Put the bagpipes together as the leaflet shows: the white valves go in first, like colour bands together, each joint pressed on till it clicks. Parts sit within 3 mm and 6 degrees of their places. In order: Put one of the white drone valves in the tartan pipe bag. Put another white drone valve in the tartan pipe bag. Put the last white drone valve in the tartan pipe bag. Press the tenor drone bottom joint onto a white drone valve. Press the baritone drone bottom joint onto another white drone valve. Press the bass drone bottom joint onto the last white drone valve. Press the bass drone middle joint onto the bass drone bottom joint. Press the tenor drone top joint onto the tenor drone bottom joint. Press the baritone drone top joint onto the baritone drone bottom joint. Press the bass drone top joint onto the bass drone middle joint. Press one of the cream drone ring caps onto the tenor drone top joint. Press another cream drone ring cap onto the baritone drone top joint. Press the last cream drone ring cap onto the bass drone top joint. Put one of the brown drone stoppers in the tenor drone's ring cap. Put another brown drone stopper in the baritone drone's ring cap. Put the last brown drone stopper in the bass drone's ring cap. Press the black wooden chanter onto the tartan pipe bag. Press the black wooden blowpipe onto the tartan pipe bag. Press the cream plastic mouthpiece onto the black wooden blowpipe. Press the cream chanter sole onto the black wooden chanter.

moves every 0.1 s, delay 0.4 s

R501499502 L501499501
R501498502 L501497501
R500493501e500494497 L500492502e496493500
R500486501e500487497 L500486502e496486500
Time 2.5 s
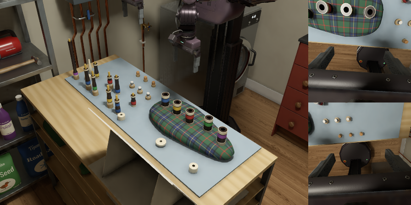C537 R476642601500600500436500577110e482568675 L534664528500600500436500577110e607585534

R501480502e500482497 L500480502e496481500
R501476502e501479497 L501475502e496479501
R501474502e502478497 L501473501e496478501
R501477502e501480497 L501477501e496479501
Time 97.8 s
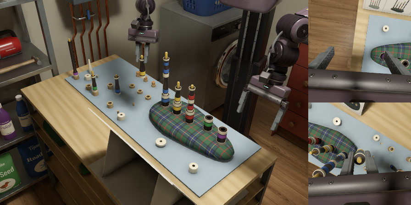C537 R493651513493596471402500522022e488568604 L581657431475594476432500573110e661562477

R539497496500493500500
R529501499500496499500
R518504500499498500500
R508503501499499500500
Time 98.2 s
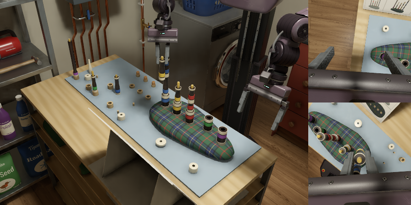C537 R514647505499596471400500503022e491565593 L581657431475594476432500573110e661562477

hold
hold
hold
hold
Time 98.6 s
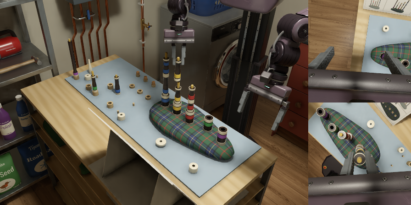C537 R525648504500595470400499498022e493566589 L581657431475594476432500573110e661562477

R500500502
R501502502
R501504502
R500504501
R499505501
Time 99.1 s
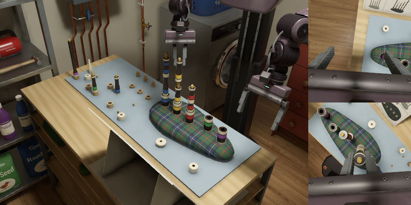C537 R525649504500595470400500498022e493566589 L581657431475594476432500573110e661562477

R500505502
R500505502
R500505502
R500505502
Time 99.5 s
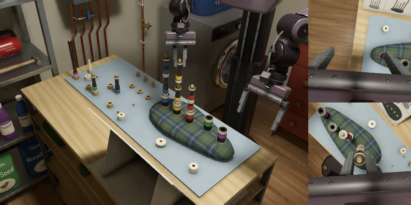C537 R525650504500595470400500498022e493568589 L581657431475594476432500573110e661562477

R500505502
R500506502
R500507502
R500507502
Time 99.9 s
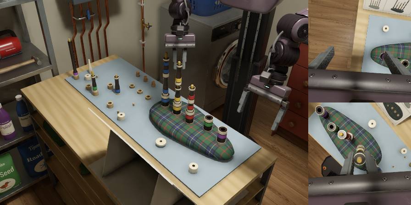C537 R525653504500595470400500498022e492569589 L581657431475594476432500573110e661562477

R500507502
R500508502
R500510502
R500510502
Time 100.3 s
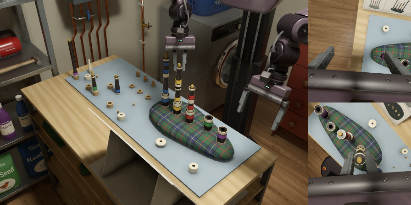C537 R525655504500595470400500498022e493570589 L581657431475594476432500573110e661562477

hold
hold
R500503502
R500500502501500500525
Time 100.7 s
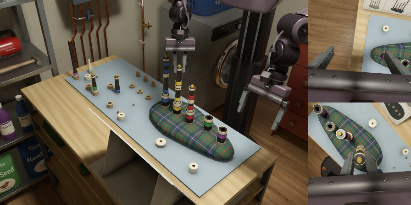C537 R525657504500595470400500498022e493571588 L581657431475594476432500573110e661562477

hold
hold
hold
hold
hold
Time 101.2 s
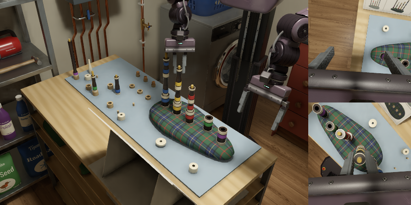C537 R525657504500596470400500498022e493571588 L581657431475594476432500573110e661562477

R500497502e501497498
R498488505500501500500e499492503
R496479507500503500500e498489506
R490474509500505500500e497490509
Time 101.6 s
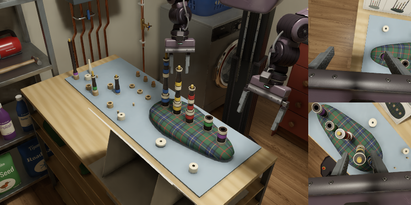C537 R525657504500596471400500498047e493571588 L581657431475594476432500573110e661562477

R481474509500506500500e496490512
R470484507500507500500e495494514
R460497504500508500500e496500511
R454511504500510500500e496506510
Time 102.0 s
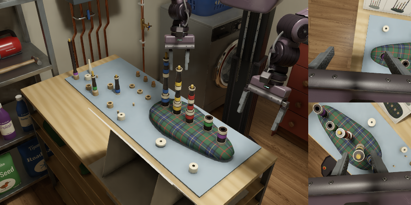C537 R524651505499596471400500501047e492567591 L581657431475594476432500573110e661562477

R452520506500513500500e496511509
R455524514500514500500e495511514
R458525523499514500500
R464524533499514500500
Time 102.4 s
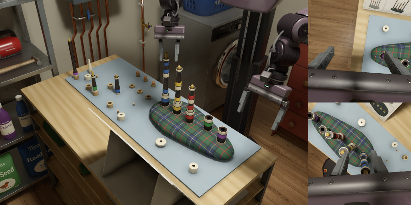C537 R510646508496596471401500512047e489566598 L581657432475594476432500573110e661562477

R469523539500514500500
R471524541500514501500
R471526539500514501500e497508525
R470528537500513500500
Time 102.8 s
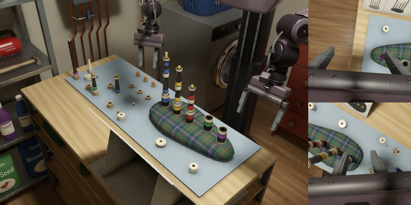C537 R490657514491596472406500533047e487571607 L581657431475594476432500573110e661562477

R470529534500512500500
R470529535500511500500
R472527537500509500500
R475526541500507500500
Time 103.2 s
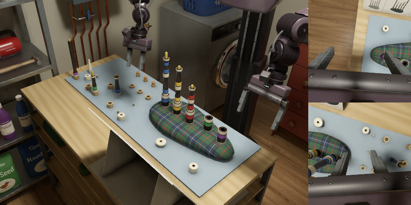C537 R477669532484596475415500552047e486575620 L581657432475594476432500573110e661562477

R480523543e503502522
R484519541
R488516535499501501500
R493515525
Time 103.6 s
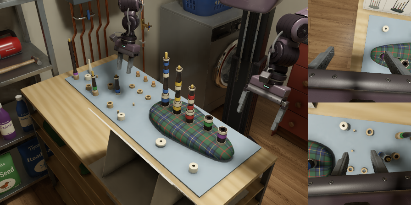C537 R464682547481596478424500565047e487580630 L580657431475594476432500573110e661562477

R496512514500500500500
R499506506
hold
hold
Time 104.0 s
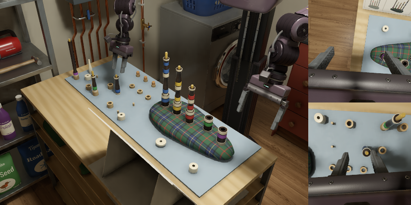C537 R457690564480595478425500567047e489581639 L581657432475594476432501573110e661562477

hold
hold
hold
R501499500
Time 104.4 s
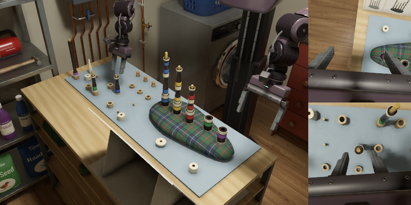C537 R456693566481596478425500566047e489581640 L580657431475594476432501573110e661562477

R501499499
hold
hold
hold
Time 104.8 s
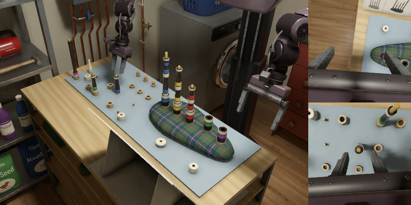C537 R457693566480596478425500566047e489581640 L580657432475594476432501573110e661562477

R501505499
R499513497
R498518496
R497519496
R498515497
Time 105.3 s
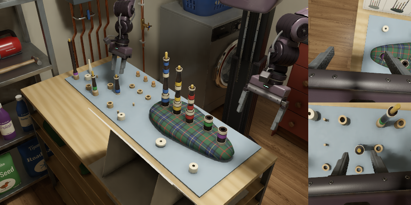C537 R456693566480596478425500566047e489581639 L580657432475594476432501573110e661562477

R499509498
R500503500
hold
hold
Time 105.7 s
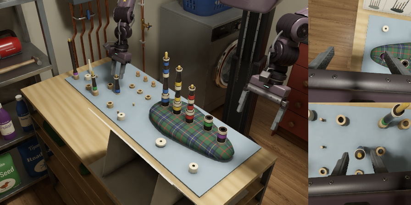C537 R455701564481596478425500566047e488585633 L580657431475594476432501573110e661562477

R501499501500500500460
R501499500500500500460
R501499500500500500460
hold
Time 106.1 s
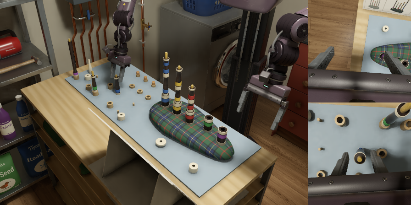C537 R455703564481596478425500566047e488586633 L581657432475594476432501573110e661562477

hold
R501499501500500501461
hold
R501499501500500500500
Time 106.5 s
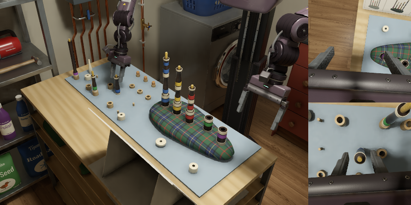C537 R455703563481596478425500566039e488586632 L580657432475594476432500573110e661562477

R501494501
R501485501
R503473498
R507462496e500486508
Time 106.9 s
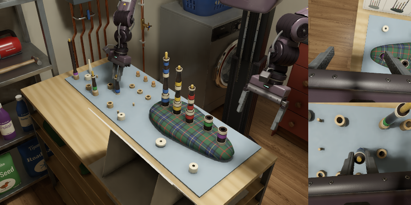C537 R455703564480595478425500566022e488586632 L581657432475594476432501573110e661562477

R513455491500499500500e500484507
R520456485e499485503
R525459481501497500500
R528461479501494500500
